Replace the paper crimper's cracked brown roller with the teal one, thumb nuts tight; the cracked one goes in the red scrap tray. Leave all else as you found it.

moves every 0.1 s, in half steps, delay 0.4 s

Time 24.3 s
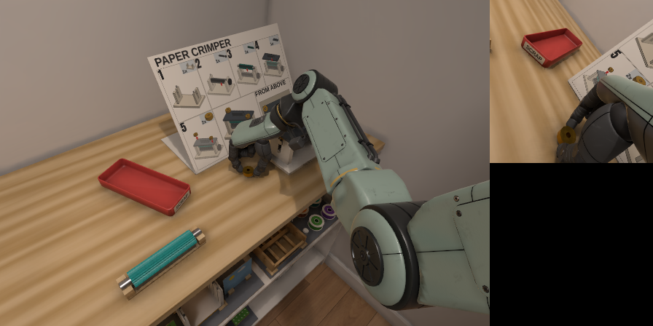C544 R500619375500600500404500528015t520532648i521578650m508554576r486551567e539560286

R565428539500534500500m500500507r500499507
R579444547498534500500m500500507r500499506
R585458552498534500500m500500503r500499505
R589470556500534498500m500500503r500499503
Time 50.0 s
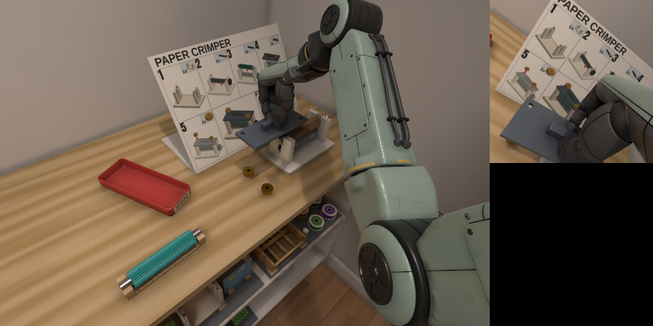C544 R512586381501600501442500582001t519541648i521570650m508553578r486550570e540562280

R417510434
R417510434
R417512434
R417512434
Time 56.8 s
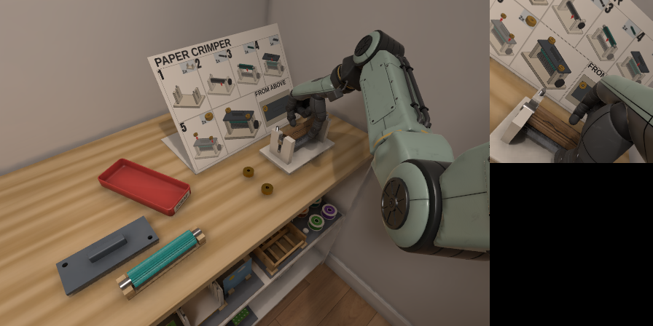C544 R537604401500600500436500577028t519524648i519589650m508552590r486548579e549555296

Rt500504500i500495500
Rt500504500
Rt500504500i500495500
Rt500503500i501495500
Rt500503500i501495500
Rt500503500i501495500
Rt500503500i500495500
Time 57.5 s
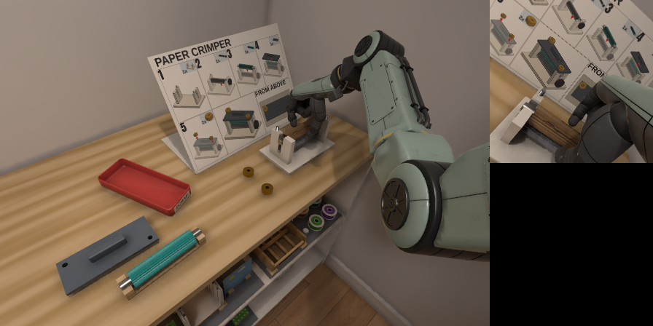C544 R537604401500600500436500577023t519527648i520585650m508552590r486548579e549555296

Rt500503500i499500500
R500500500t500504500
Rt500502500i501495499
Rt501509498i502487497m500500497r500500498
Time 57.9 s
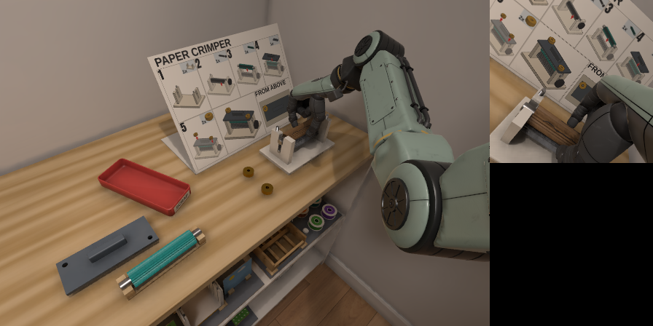C544 R537604401500600500436500577017t520530648i521580650m508553590r486548579e549555296

Rt501515496i503480495m500499496r500500496
Rt501518495i503479494
R500486500t501518495m500500496r500500496
R500462500m500500496r500500497
R494434496500504500500m500500496r500500497
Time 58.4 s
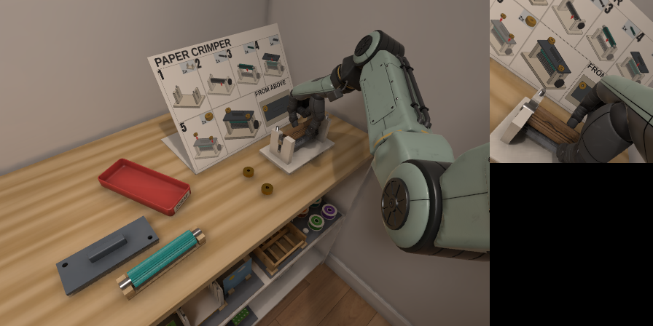C544 R537604401500600500436500577014t520533649i521579650m508553589r486548579e549555296

R484414492500512500500t502519495m500500496r500501497
R462420481500520500500
R433442467498526500500m500500496r500501497
R411468456498528500500
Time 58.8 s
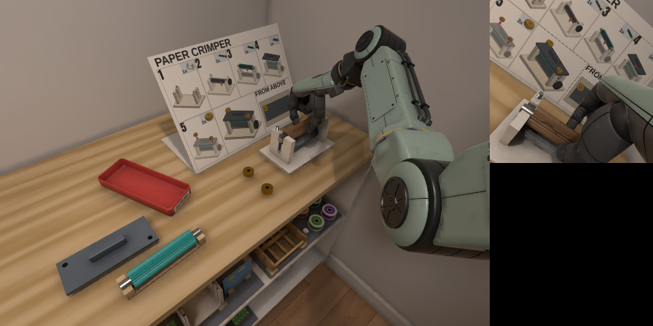C544 R537600401500600500436500577013t520533649i521577650m508552584r487548574e549555296

R405484452500528500500m500500497r500501497
R405496450500530500500
R405504452500530500500m500501498r500501498
R405508452500528500500
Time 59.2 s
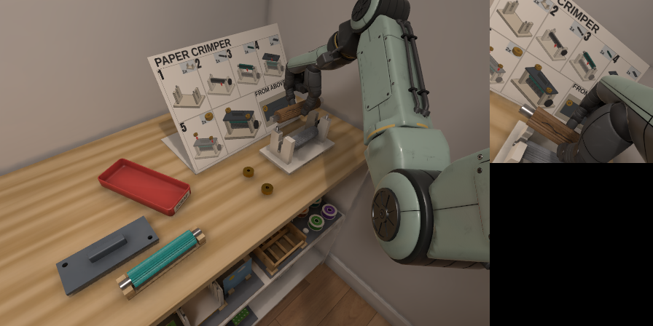C544 R528584397500600500447500585013t519533649i521577650m508552580r486549571e545557293

R405512452498528502500
R405514454498528502500
R405518456500528500500
R405520458500528500500
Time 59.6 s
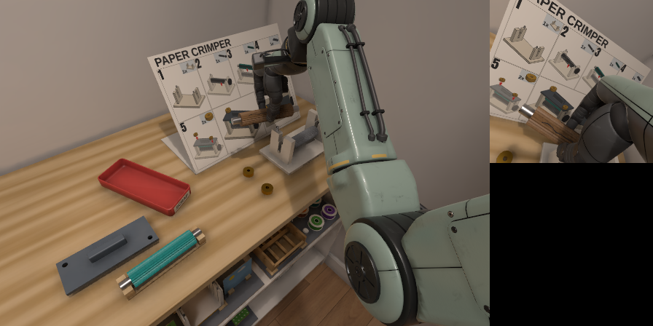C544 R507583386501600500468500595013t519533649i521577650m509553577r486550568e536561282

R405522460500528500500
R405526464500530500500
R405532466498530502500
R405534468500528502500
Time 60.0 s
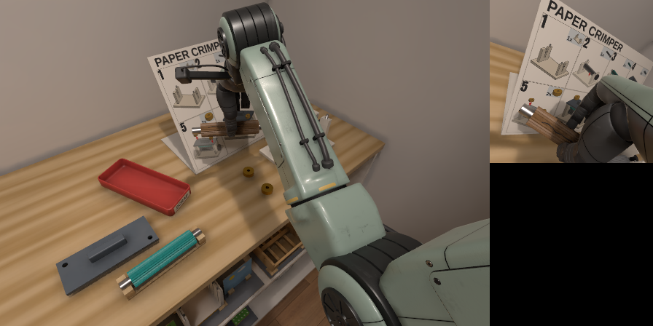C544 R486587376500600500490500600013t519533649i521577650m509553576r486551567e528563275

R407538472500528500500
R410540476500528500500
R416542482500526502500
R428540487500522502500
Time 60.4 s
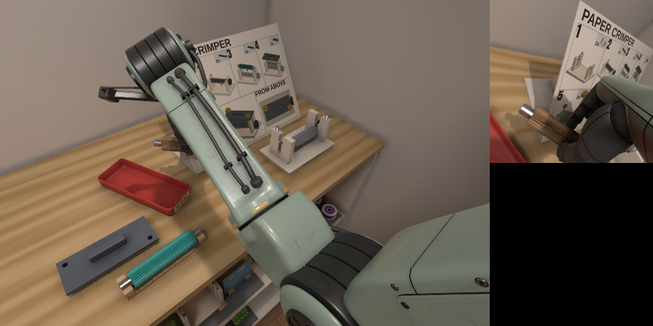C544 R464593367500600500513500599013t519533649i521577650m509553576r486551567e518561274

R446532491500518500500
R466520495500512500500
R486506498
hold
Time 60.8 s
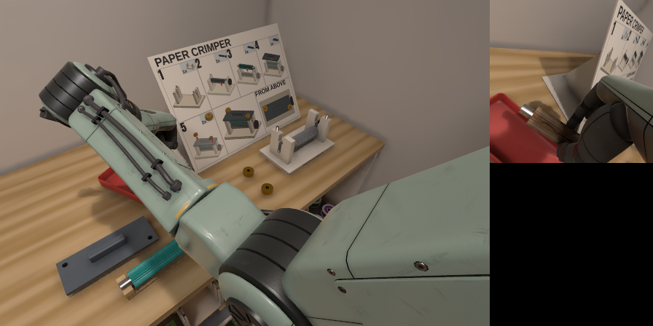C544 R444602362500600500534500594013t519533649i521577650m509553576r486551567e504555277

hold
hold
R500512502500502500500
R502526504
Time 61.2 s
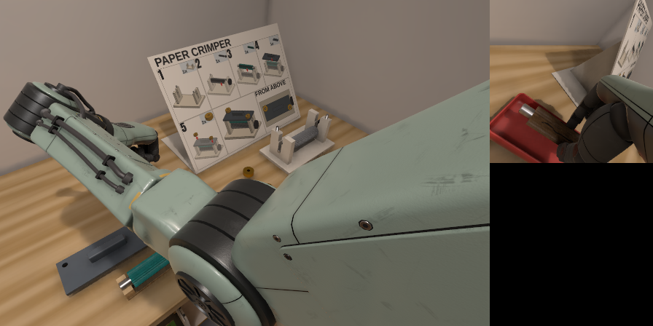C544 R436608361501600500543500590013t519533649i521577650m509553576r486551567e496550280

R502534502498502498500
R502534500
R500528500
R502522500
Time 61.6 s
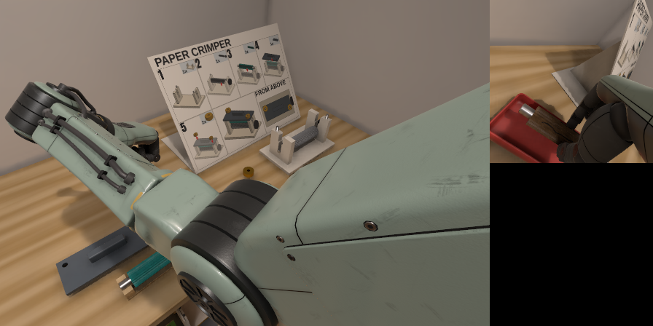C544 R436609361500600500544500590013t519533649i521577650m509553576r486551567e496550280

R500512500
hold
hold
hold
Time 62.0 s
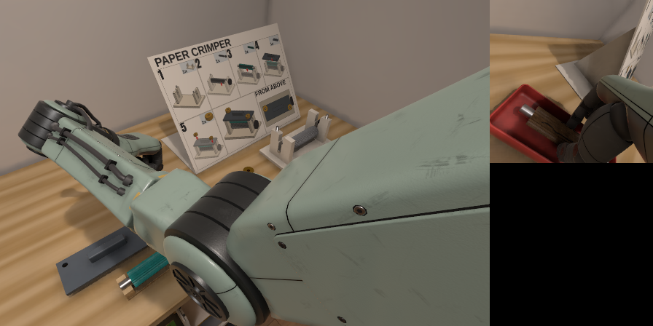C544 R437616361502600499544500590013t519533649i521577650m509553576r486551567e495549281

Rt501510498i501491498
R502502498t501500500i500499500
R502500498t500499500i500501500
R500496500
R500478500t500499500i500501500
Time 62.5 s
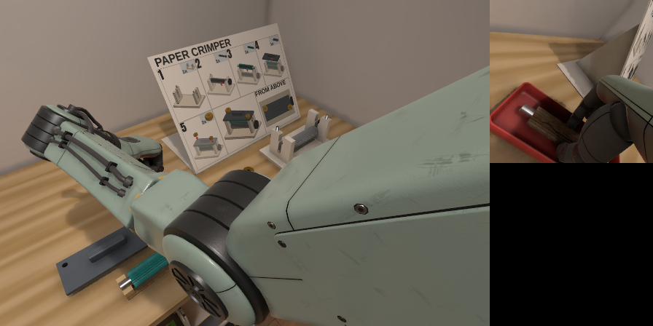C544 R436617361501600499544500590013t519533649i521577650m509553576r486551567e494548281

R502456498
R504444494500492500500t500496500i499505500m500499503r500499502
R506444490498480502500t500497500m500499507r500499506
R512454474496470502500t500498500r500499508
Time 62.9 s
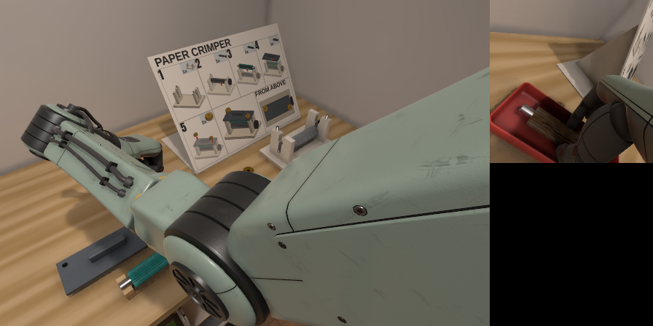C544 R436616361501600499544500590016t519531649i520579650m509553576r486551567e495549281

R519466456496464502500m499500507r500499507
R525478442494458502500m500500503r500499506
R531488431494452500500m500500503r500499504
R535498425494448500500m500500503
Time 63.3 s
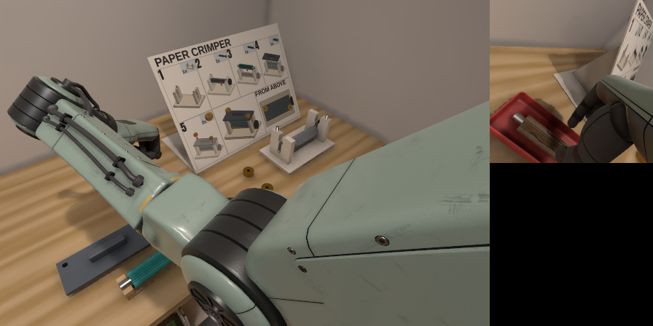C544 R437605359500600499535501594020t519528649i520583650m509552580r487550571e498552279

R536506421492446500500r500500502
R536510419492444500500m500500503r500500501
R536514419492444500500m500500503
R536516421492446498500m500501502
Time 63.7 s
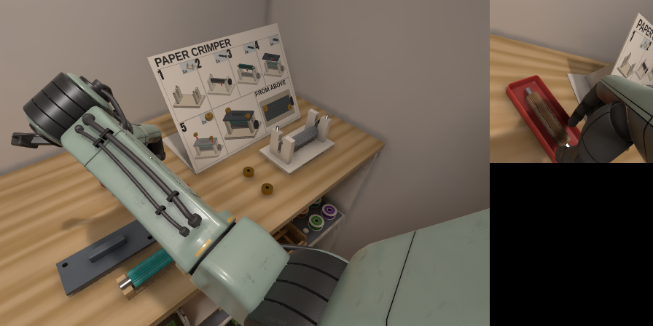C544 R443600346501600495502505600021t519528649i520584650m508552585r487548578e511560269

R533518425492448498500
R527518435494454498500
R521514450494466498500
R515510468496478498500
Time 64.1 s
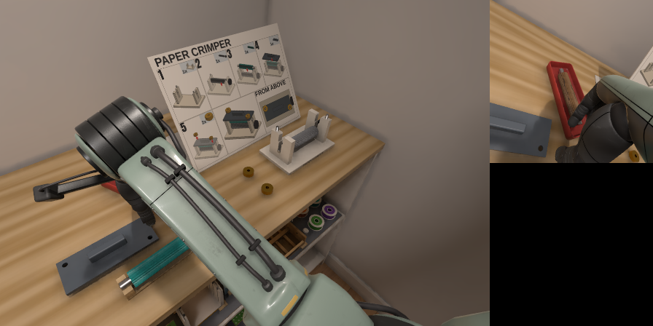C544 R452602328504600491461510592021t519528649i520584650m508552589r487548580e528567257

R506506486
R500500496498498500500
hold
hold
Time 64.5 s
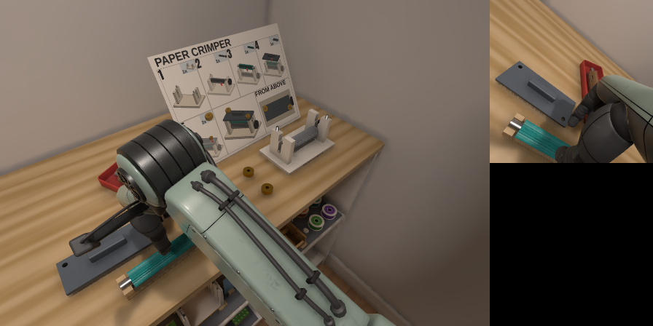C544 R457605315509599490436513575021t519528649i520584650m508552589r487548580e539568249

R502514498t500498500i500502500
R502528496500498500500t500496500i500504500
R502536498t500496500
R502538500
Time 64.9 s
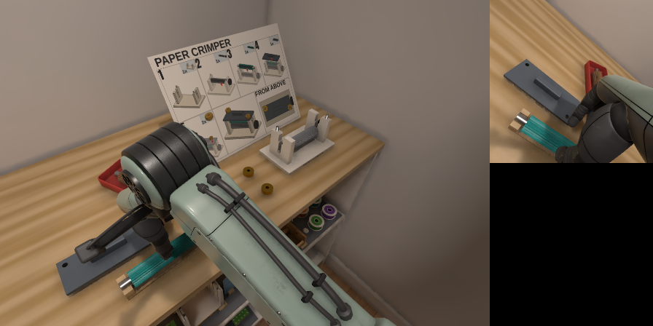C544 R458606314510599490434514573021t519528649i520584650m508552589r487548580e540568248

R500532500
R500524500
R500514498
hold
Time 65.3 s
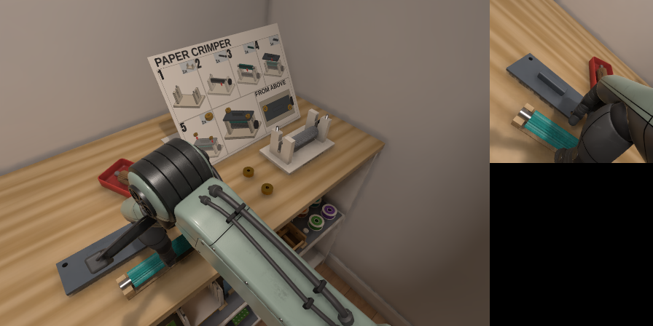C544 R458612314510599490433514573026t519525649i520588650m508553589r487548580e541568247

R500500500
hold
Rt500503500i500497500
Rt500507500i500494500
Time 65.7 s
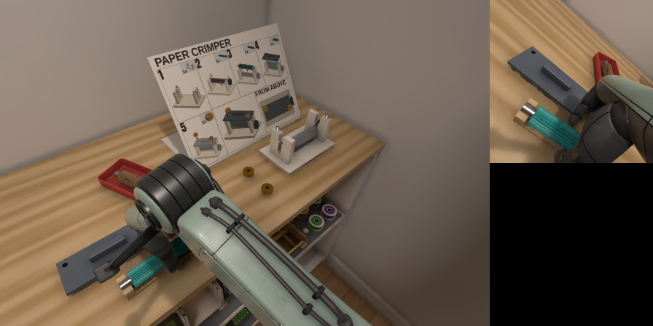C544 R458616313510599490433514573027t519524649i520588650m508553589r487548580e542568246

Ri500494500
Rt500506500i500493500
Rt500505500i501493500
Rt500501500i501493500
Rt500501499i500497499
Rt501508498i501491498m500500499r500500499
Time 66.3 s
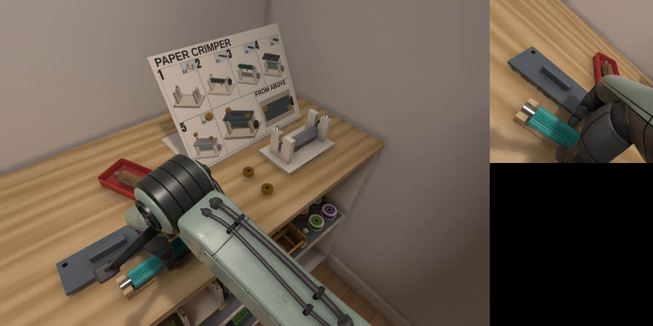C544 R458616313510599490433514573018t519530649i520583650m508553589r487548580e542568246

Rt501516496i502485495m500499496r500500496
Rt502521495i503481494
R500494500m500500496r500500496
R502472502i503481494m500500496r500500497
R506448506m500500496r500500497
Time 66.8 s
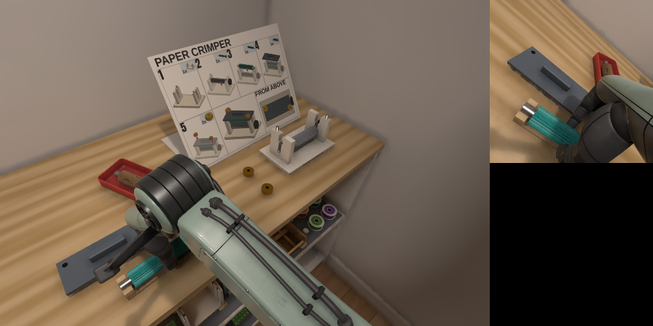C544 R458616313510599490433514573015t519531649i520578650m508553589r487548579e542568246

R522432524500500502500t502520494m500500496r500501497
R539428545502502502500m500500496r500501497
R555440561502502502500
R565454571m500500496r500501497
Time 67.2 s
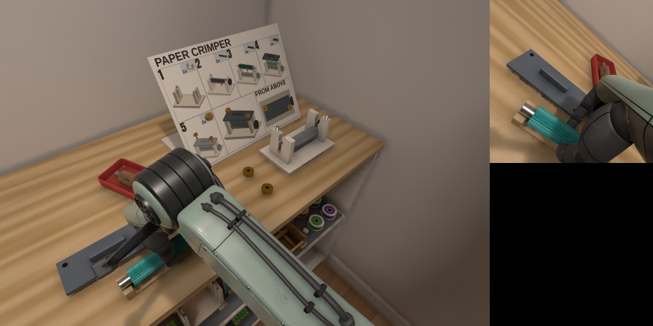C544 R458612314509599490433514573013t519532649i521577650m508552584r487548574e542568246

R569464575502500500500
R571470577504502502500
R573476577m500502499r500501498
R573478579504502500500
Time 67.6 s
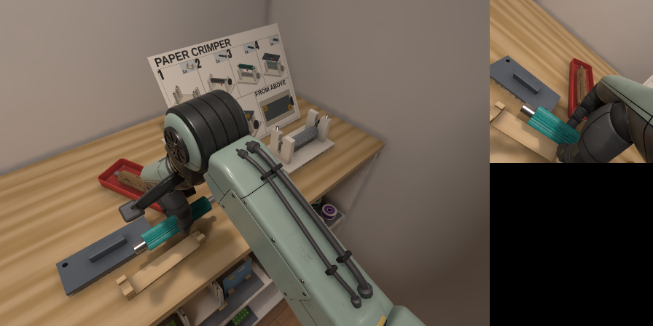C544 R468599324507599491433512574013t519533649i521577650m509552579r487549571e540568249

R571482579
R571484579504502500500
R573484579504502502500
R573484579
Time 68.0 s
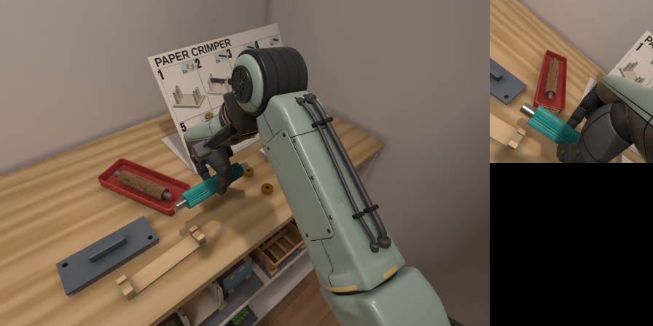C544 R484593342505600493434509574014t519533649i521577650m509553576r486551568e538568255

R573488577502502500500
R573490579504502502500
R571490579
R573490579504502500500
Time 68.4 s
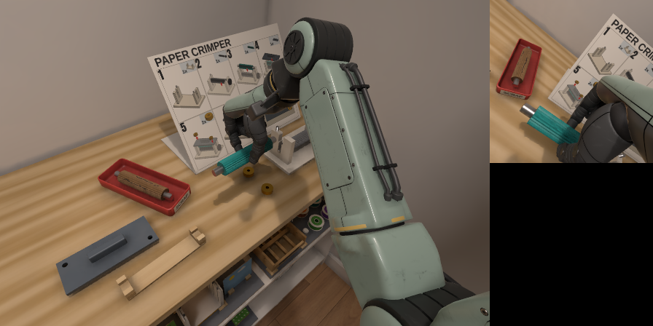C544 R500589360503600495434506575014t519533649i521577650m509554576r486551567e538566265

R573494579504502500500
R571498577504502502500
R569506575504502502500
R563514567
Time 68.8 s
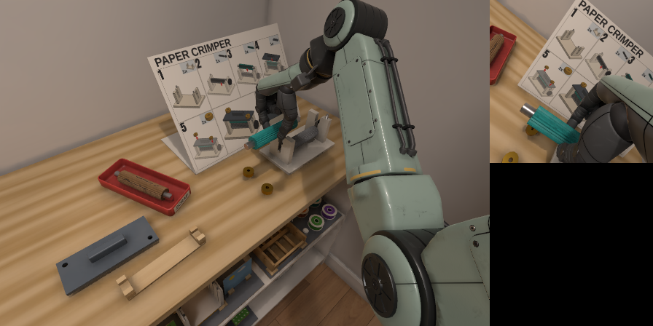C544 R515587378502600496435504576014t519533649i521577650m509554576r486551567e541563279

R545522549504502500500
R525526528
R510518510504500500500
R500504502
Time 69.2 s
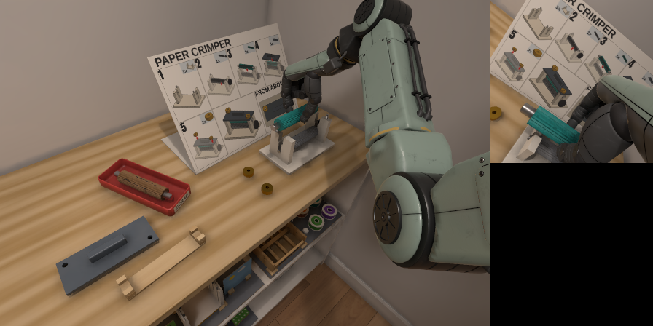C544 R531588395500600498436502577014t519533649i521577650m509554576r486551567e547557293

hold
hold
R500500500
hold
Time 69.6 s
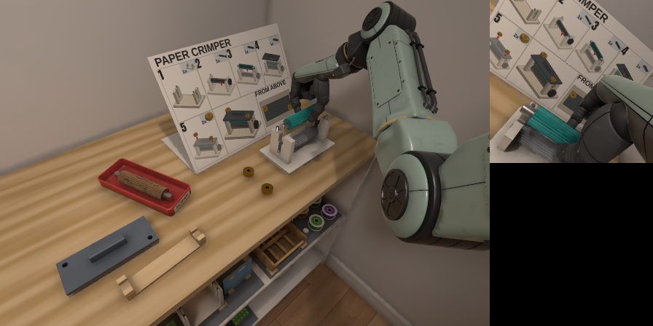C544 R536593401500600499436500577014t519533649i521577650m509554576r486551567e550554298

R500504500
R500514500500502500500
R500524498
R500530498
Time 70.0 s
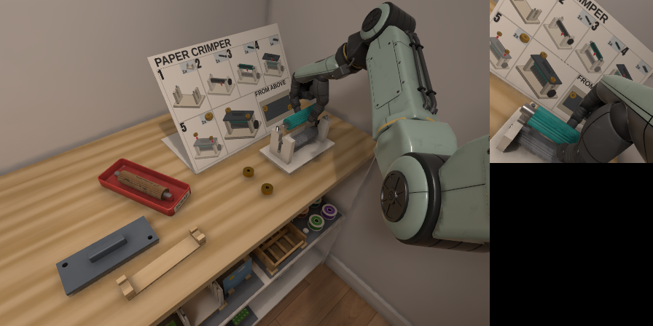C544 R536593401500600500436500577014t519533649i521577650m509554576r486551567e550554298

R500532500
R500530500
R500526500
R500520500
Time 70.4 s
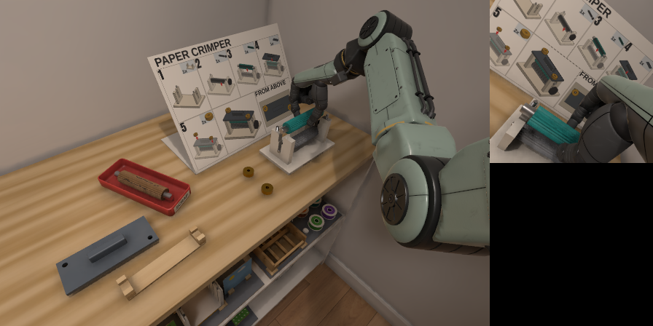C544 R536597401500600500437500577014t519533649i521577650m509554576r486551567e549554297

R500514498
hold
hold
Rt502515496i502486496
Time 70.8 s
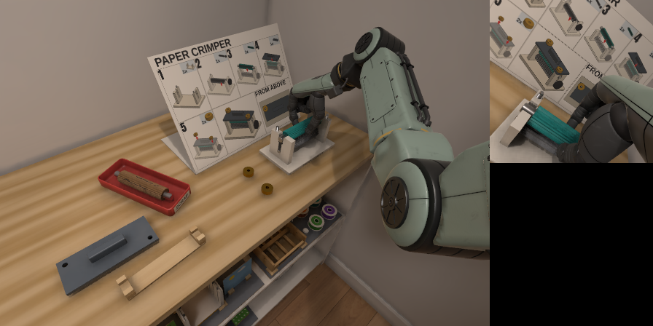C544 R536603401500600500437500577014t519533649i521577650m509554576r486551567e549555296

R500498500t501505499i501495499
R500496500t500499500i500501500
R500492500
R500472500t500499500
R498450498t500499500i500500499
R482438484t500497500i499504500m500500502r500499502
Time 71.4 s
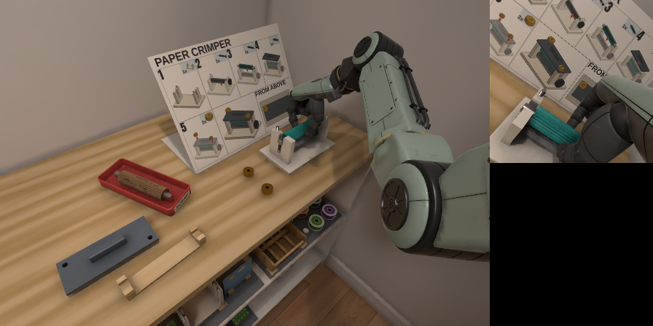C544 R536605401500600500437500577015t519532649i520578650m509554576r486551567e549555296

R461436469498502500500t500495500i499506500m500498505r500499506
R439454453t500497500m500500507r500499507
R425478441m499500507r500499507
R419496436500502500500m499500504r500499506
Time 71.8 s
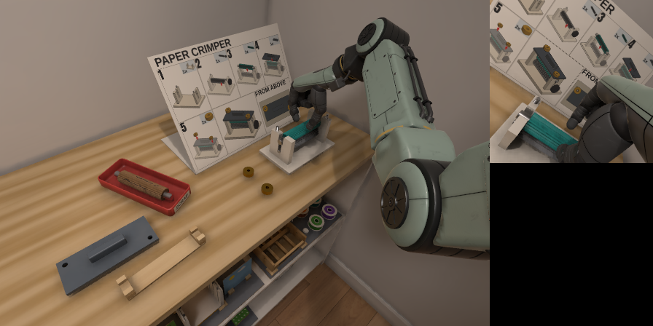C544 R536597400500600500437500577017t519531649i521579650m509554576r486551567e549555296

R419502436m500500503r500499505
R419508436m500500503
R419510436498502500500
R419514436m500500503
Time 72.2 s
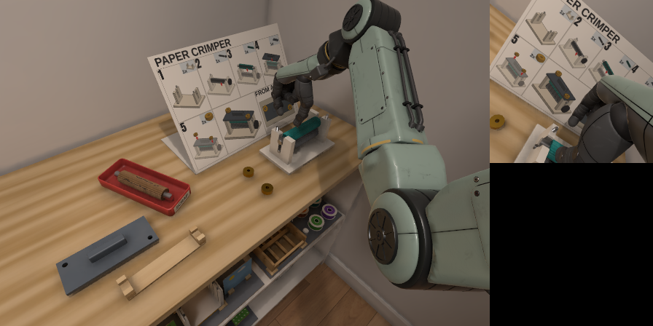C544 R522588389500600500438500578023t519528649i520585650m508554584r487549575e544559289

R419516436
R419516438500500502500m500500502
R421516439500502502500m500499502
R421518439
